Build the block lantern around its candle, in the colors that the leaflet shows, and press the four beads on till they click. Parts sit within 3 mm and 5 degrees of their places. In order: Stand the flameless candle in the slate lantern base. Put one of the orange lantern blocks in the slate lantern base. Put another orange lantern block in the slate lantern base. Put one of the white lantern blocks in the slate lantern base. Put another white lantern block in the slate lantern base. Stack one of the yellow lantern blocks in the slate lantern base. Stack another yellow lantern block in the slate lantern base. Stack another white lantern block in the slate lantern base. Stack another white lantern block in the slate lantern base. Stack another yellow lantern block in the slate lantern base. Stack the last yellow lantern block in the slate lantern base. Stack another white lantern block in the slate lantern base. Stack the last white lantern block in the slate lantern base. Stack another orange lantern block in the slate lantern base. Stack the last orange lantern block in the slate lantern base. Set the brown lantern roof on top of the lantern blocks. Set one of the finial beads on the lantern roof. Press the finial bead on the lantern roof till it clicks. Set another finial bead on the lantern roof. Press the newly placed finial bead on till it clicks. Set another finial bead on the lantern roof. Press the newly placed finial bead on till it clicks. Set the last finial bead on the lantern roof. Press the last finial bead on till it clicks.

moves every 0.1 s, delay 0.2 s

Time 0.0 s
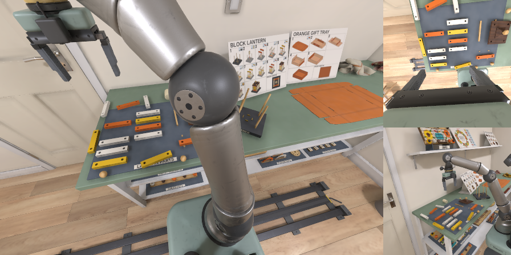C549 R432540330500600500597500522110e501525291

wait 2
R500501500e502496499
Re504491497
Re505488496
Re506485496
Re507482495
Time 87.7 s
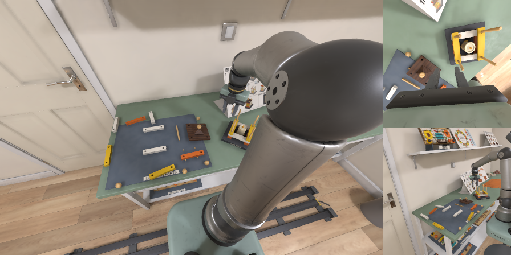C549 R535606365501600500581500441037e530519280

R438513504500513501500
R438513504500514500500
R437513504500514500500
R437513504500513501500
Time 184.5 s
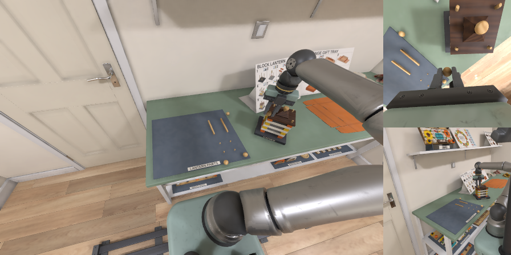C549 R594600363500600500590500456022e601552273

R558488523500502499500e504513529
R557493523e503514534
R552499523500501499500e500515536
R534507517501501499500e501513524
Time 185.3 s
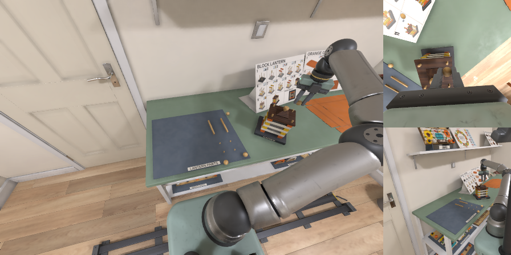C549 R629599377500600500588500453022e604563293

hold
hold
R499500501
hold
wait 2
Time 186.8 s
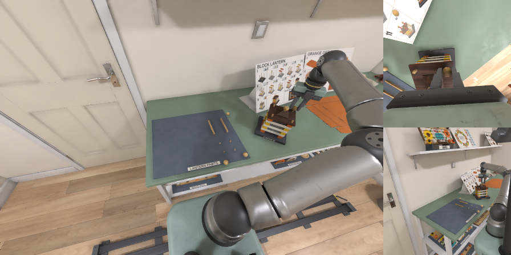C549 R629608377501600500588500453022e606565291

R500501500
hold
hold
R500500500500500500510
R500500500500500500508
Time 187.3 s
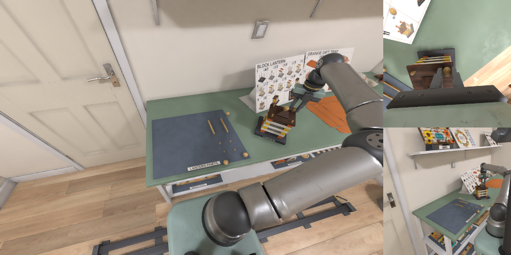C549 R629610377501600500588500453022e606566290

hold
hold
R500495500
R500487500e499499505
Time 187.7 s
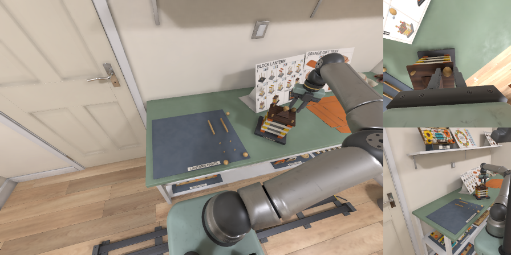C549 R629610377501600500588500453030e606566290

R500485500
R500492500
R500497500
hold
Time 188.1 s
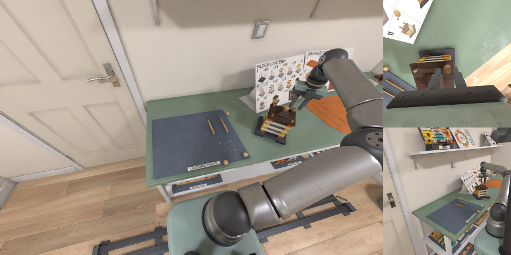C549 R629605377501600501588500453030e606565291

hold
R500500500500500500470
hold
hold
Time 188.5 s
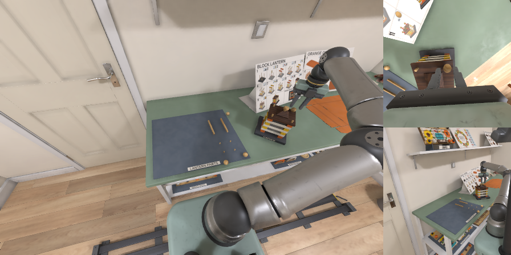C549 R629605377501600501588500453030e605565291

hold
R500501500
R500504500
R500508500
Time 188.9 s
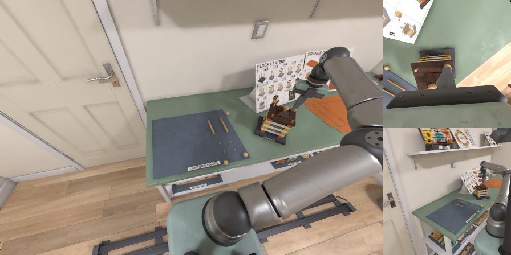C549 R629605377501600501588500453000e606565291

R500509500
R500511500
R500511500
R500510500
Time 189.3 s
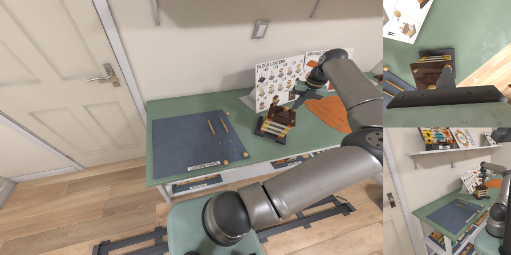C549 R629606377501600501588500453000e606565291

R500504500
R500499500
R500498500
R500498500500500500530
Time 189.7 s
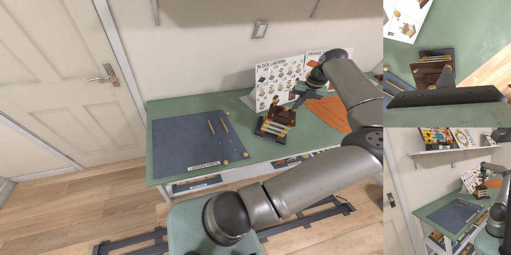C549 R629606377501600500588500453000e605565291

R500499500
hold
hold
R500501500
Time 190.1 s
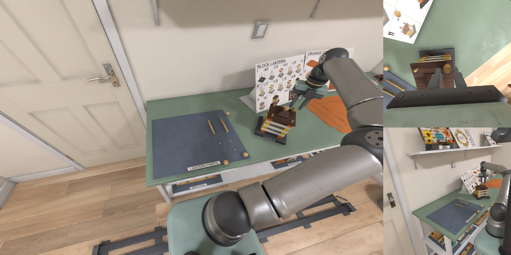C549 R629606377501600500588500453030e605565291

R500507500
R500513500
R500511500
hold
R500501500
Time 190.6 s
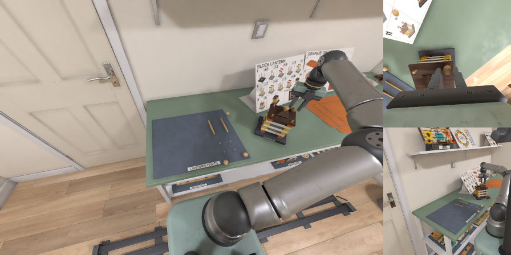C549 R629609377501600500588500453030e606566290

R500500500500500500470
hold
hold
hold
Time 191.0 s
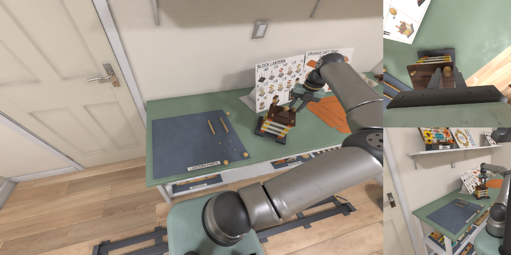C549 R629610377501600500588500453022e606566290

hold
R500499500
R500498500
hold
hold
R500500500
hold
hold
hold
R500500500500500500512
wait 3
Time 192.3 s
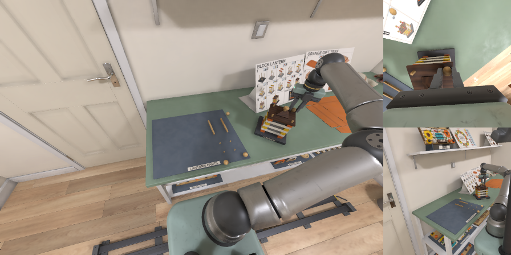C549 R629610377501600500588500453034e606566290

R500497500
R500488500
R497478498
R490468493
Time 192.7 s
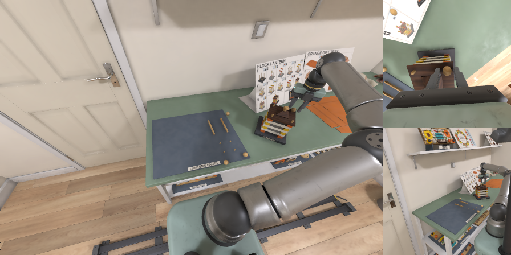C549 R629607377501600500588500453034e606565291

R479469484500501500505e493482484
R464486474500502500500e496482466
R455504467e497483456
R451515464499501501500e496485455
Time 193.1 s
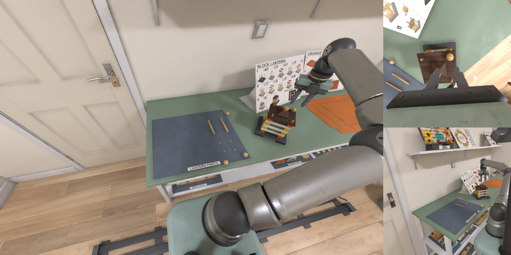C549 R620597370501600501587499451039e602557283

R451520465499502501500e495488458
R452523466500502501500e494491462
R453524465e493493465
R453524465500501501500e492494468
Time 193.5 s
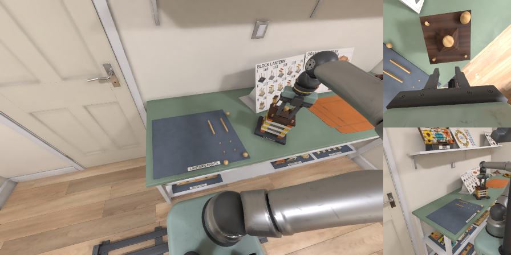C549 R598605355501600500586499449039e600551264

R452524466500502501500e492495472
R452525466e492496475
R455527467499501501500e493497480
R460533471499501501500
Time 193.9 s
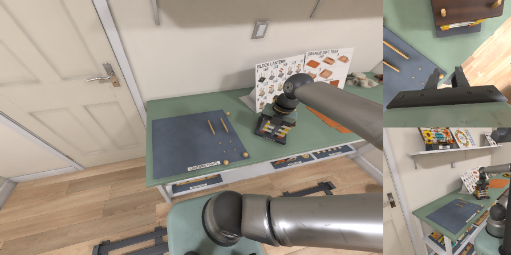C549 R577616339501600501585499448039e596548251

R470536479500501501500
R484531488
R494521496
R498509499
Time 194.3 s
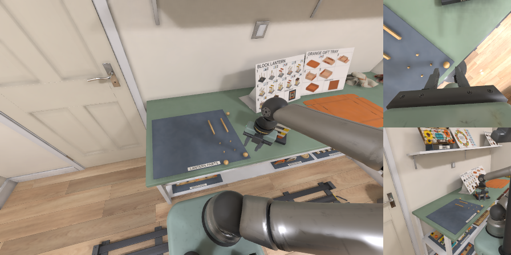C549 R565630330501600500585499447039e594547248

R500502500500500501500
hold
hold
hold
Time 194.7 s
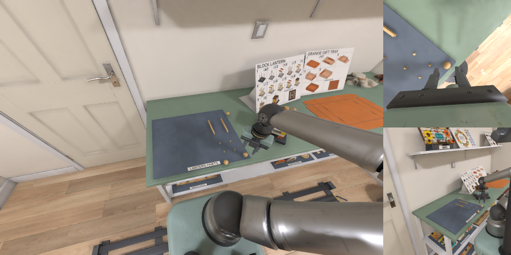C549 R564632330500600500584500446039e595548249

R500505500
R500511500
R500517500e504502506
R499520499500500499500e505503508
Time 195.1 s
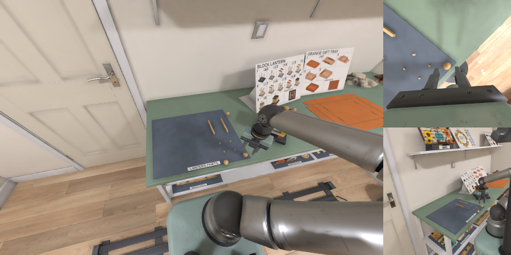C549 R564635330500600500585500447039e595548249

R499518499
R500513500
R500507500
hold
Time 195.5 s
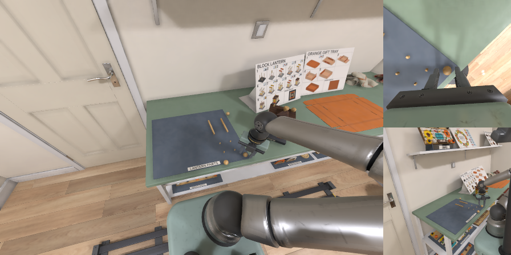C549 R564642330501600500584499447039e597549253

hold
R500500500500500500461
hold
hold
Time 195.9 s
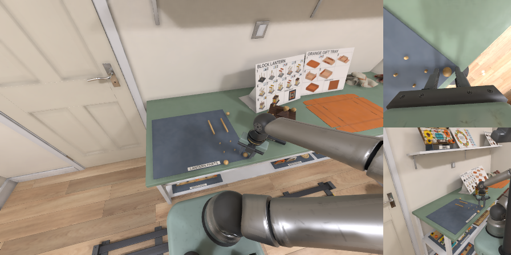C549 R564643330501600500585499447035e597549253

hold
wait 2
R501489500
R503478503
R511468514
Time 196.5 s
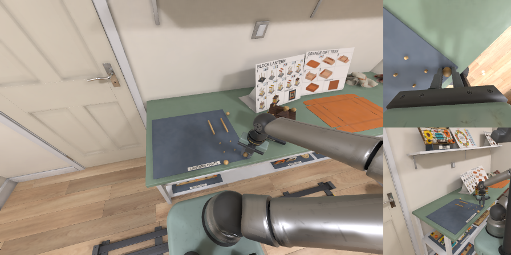C549 R564641330501600500585500447022e596549252

R521461527500499500500e502500507
R528460536e505502517
R532463541500499500500
R533465542500498500500
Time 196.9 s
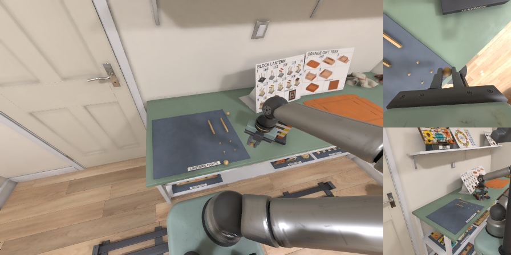C549 R572625340500600500585500447022e597548255

R533465542500498499500
R533465543e502503536
R533466543500499499500e503506539
R535468543e501507542
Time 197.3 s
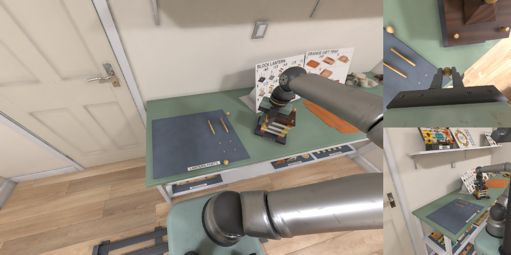C549 R587608359500600500586500449022e598549269

R535471545501498499500e499509546
R536481546501498499500e498514550
R535492545500498499500e497518551
R524505532e499516536
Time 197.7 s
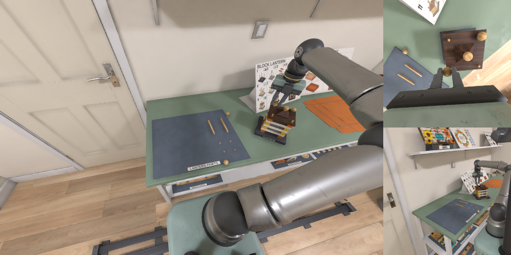C549 R603596379500600500587500452022e598553290

R512514516
R505510506
R502504502
hold
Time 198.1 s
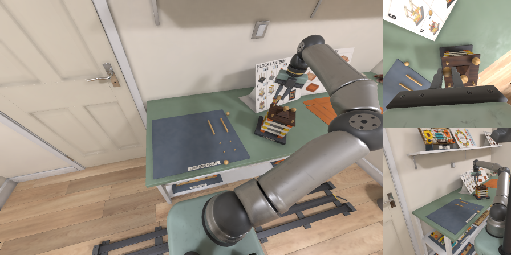C549 R609599388500600500588500453022e598559300

hold
hold
R500507500
R500514500
R500516500
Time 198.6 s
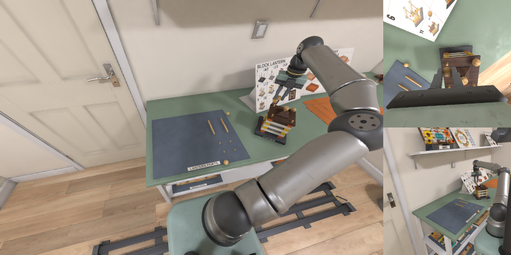C549 R610600388501600500588499453022e598559299

R500515500
R500513500
R500510500
R500507500
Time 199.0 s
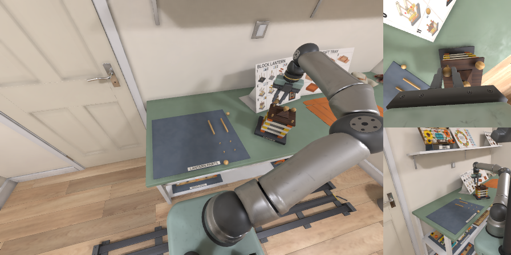C549 R610607388501600500588499452022e600561298

R500506500e504505500
R500504500
hold
hold
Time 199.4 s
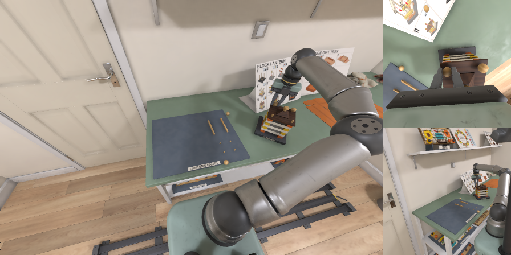C549 R610610388501600500588500453022e601562298

R500500500500500500510
R500500500500500500509
hold
hold
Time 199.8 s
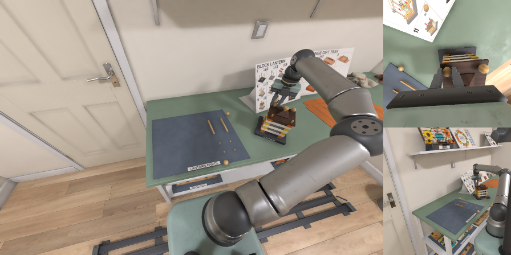C549 R610610388501600500588499453032e601562298

R500498500
R500491500
R500485500
R500488500
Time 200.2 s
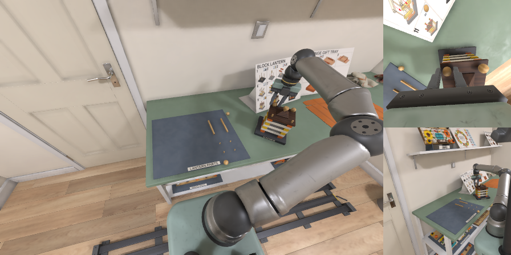C549 R610608388501600500588499452031e600561298

R500495500
hold
hold
R499500500500500500469
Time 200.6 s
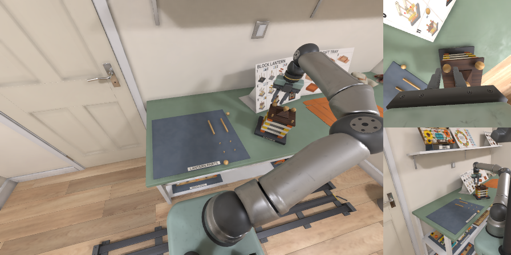C549 R610605388501600500588500453031e600560299

hold
hold
hold
R501502500
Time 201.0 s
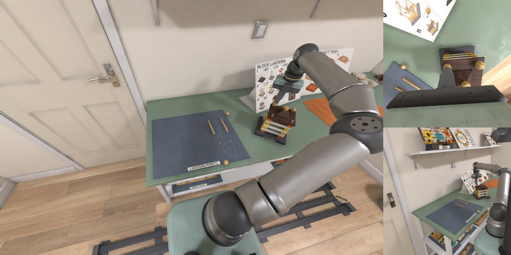C549 R610605388501600500588499453000e599560299

R500505500
R500508500
R500510500
R500511501
R500511501
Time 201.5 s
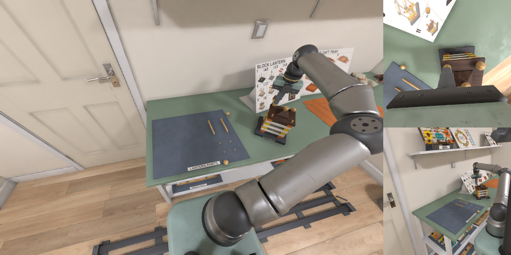C549 R610606388501600501588499453000e600560298

R500507501
R500501501
R500498500
hold
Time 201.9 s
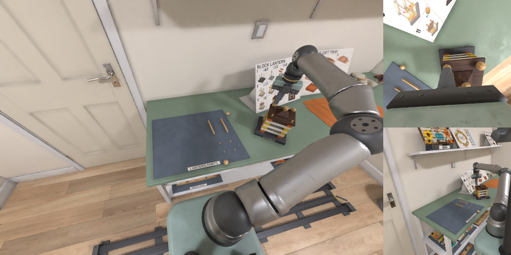C549 R610606388501600500588499453000e600560299

R501498500500500500530
hold
hold
hold
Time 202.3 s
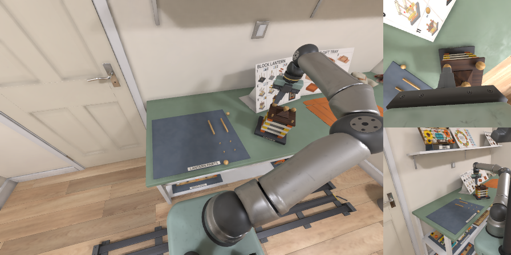C549 R610606388501600500588499453024e599560299

R500505500e504505499
R500512500
R500512500
R499506500
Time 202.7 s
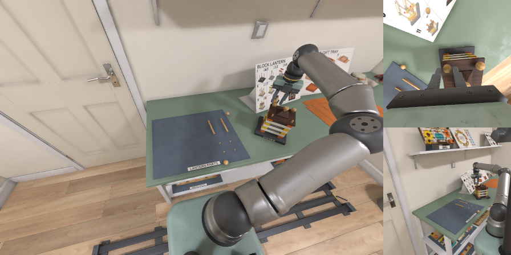C549 R610607388501600500588499453030e601562298

R500502500
hold
R500501500500500500470
hold
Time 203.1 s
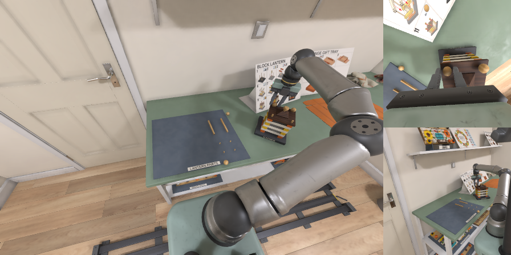C549 R610610388501600500588499453030e601562298

R500500500
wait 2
R500499500
R500498500
hold
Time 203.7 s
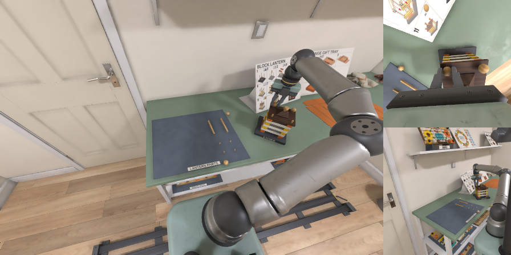C549 R610610388501600500588500453022e601562298

hold
R500500500
hold
hold
hold
R500500500500500500513
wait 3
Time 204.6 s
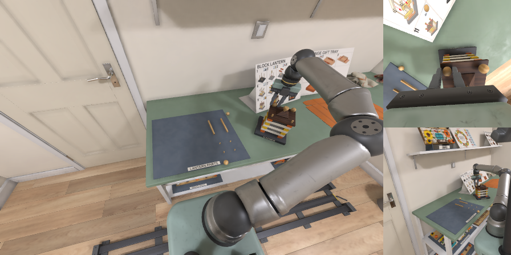C549 R610610388500600500588500453035e601562298

R500496500
R500488500
R494480502500503500500
R480476507500509500500
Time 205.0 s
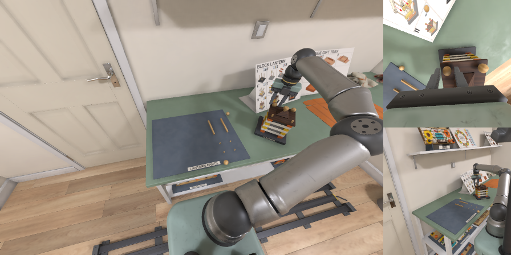C549 R610608388501600500588500453035e600561298

R466482512500515500505e485489512
R455500516500522500500e486492514
R450518518500525500500e487495515
R448528518500523500500e488498517
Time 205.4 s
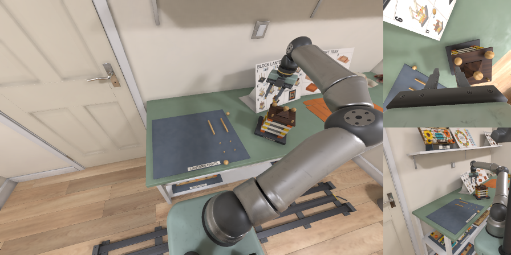C549 R596602393501600500575500434040e594556303

R449533518500521500500e488501519
R450535518500522501500e487502522
R451537517500523501500e486504523
R453538516500524500500e485506524
